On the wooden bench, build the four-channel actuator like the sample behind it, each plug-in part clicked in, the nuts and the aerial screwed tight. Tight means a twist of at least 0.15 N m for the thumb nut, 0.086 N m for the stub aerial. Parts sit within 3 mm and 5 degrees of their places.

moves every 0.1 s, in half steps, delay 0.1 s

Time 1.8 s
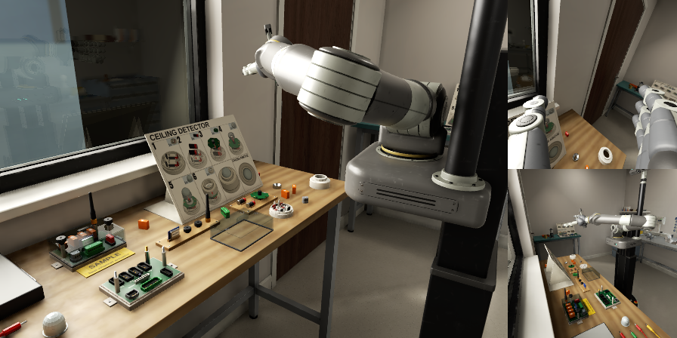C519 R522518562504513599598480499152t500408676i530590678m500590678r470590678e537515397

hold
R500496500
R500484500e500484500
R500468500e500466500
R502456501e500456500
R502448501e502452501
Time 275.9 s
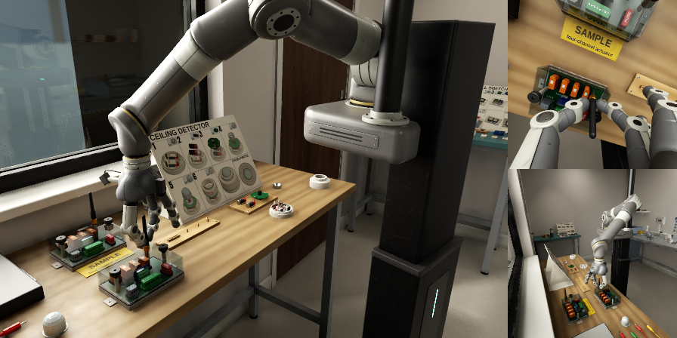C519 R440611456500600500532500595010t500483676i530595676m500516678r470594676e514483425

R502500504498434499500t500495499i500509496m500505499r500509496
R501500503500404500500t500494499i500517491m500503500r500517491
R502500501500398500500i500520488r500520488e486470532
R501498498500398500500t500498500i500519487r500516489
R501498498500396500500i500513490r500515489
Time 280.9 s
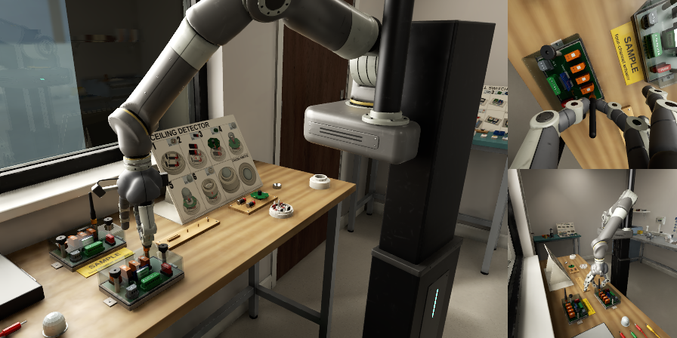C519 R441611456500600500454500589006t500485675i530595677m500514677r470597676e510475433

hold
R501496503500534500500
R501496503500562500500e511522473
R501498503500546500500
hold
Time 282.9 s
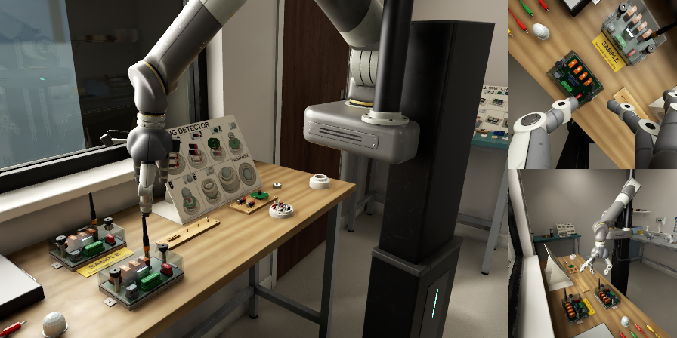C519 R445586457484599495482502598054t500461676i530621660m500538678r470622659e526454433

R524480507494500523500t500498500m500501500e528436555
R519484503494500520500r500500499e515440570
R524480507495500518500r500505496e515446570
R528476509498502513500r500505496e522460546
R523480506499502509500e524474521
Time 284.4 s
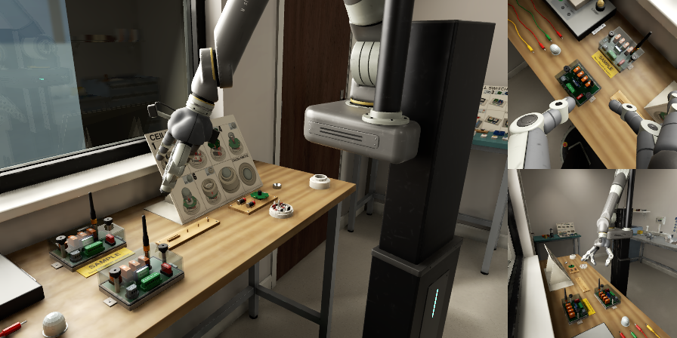C519 R456576460458590490482503598059t500457676i530624657m500540678r470625657e538432452

hold
hold
hold
hold
hold
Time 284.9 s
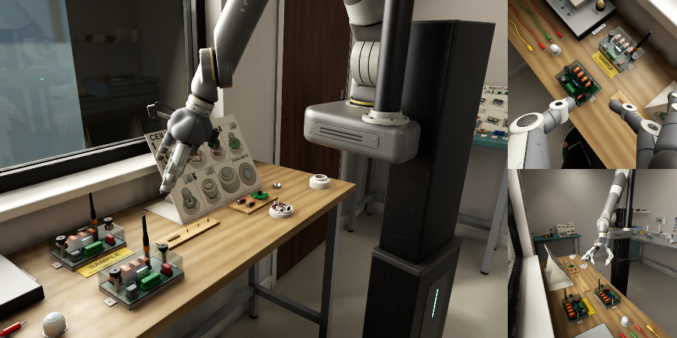C519 R456576460458590490482503598059t500457676i530624657m500540678r470625657e538432452

done
